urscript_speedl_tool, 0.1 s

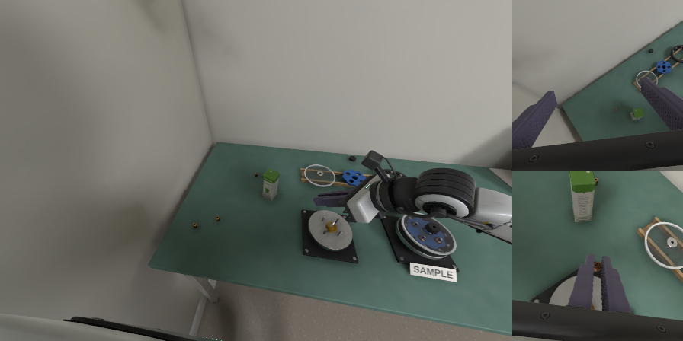R 189 408 297, -39 77 51, 79 -1 61, 11. L -99 -86 457, 40 76 52, 79 0 -61, 128. Base. Camera 517, 0 70 72, 100 0 0

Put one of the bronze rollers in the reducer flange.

speedl(in_tool([-0.144, -0.036, -0.139, 0.35, 0.04, -0.40]), a=5) # right
rq_move(239) # right
speedl(in_tool([0.000, 0.000, 0.000, 0.00, 0.00, 0.00]), a=5) # left
rq_move(0) # left
set_base([0.000, 0.000, 0.00])
